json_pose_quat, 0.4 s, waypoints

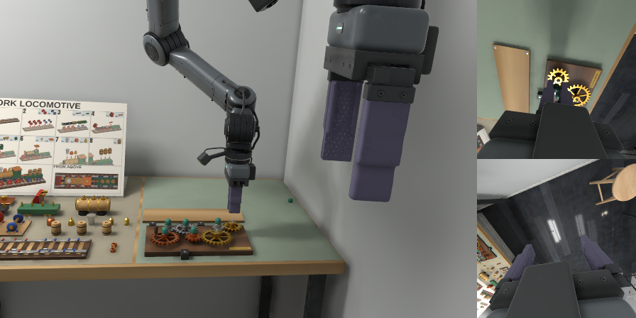R 302 -438 415, 0 0 -100, 0 -100 0, 94. L 234 266 80, 0 0 -100, 13 -99 0, 14. Base. Camera 192 -791 514, 4 96 -28, 100 -2 7
{"right": {"position": [0.302, -0.438, 0.415], "rotation": [0.001, 1.000, 0.000, 0.000], "gripper": 0.094}, "left": {"position": [0.234, 0.266, 0.080], "rotation": [0.002, -0.998, -0.065, 0.001], "gripper": 0.014}, "base": [0.000, 0.000, 0.000]}

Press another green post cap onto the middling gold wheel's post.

{"right": {"position": [0.303, -0.437, 0.414], "rotation": [0.000, 1.000, 0.000, 0.000]}, "left": {"position": [0.234, 0.261, 0.080], "rotation": [0.001, -0.998, -0.070, 0.001], "gripper": 0.000}}
